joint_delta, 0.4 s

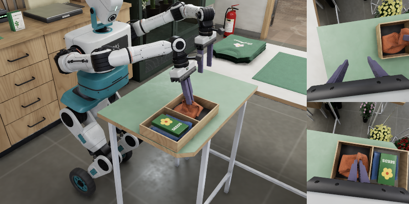R joints 109 13 -96 65 -85 85 56, 612 -60 88, 29 1 -96, -5 -100 -3, 6. L joints 118 25 -101 66 -70 98 -143, 561 181 140, 8 0 -100, -5 -100 0, 76. Torso joints 214. Base. Camera 1084 -1029 777, -48 69 -55, 83 56 -1

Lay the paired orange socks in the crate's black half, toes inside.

R495399456462460523552499 B500500500
